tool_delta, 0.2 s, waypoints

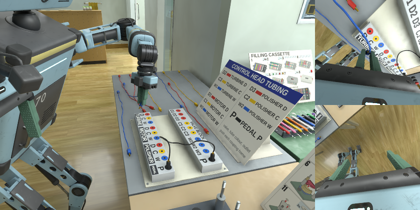R -228 214 241, 0 100 0, -8 0 -100, 110. L -66 401 791, -12 98 -14, 77 0 -64, 14. Base. Camera 525, 0 47 88, 100 -1 0

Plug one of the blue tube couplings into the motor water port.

R500500500500500500500 L482533497502522527486 B500500500
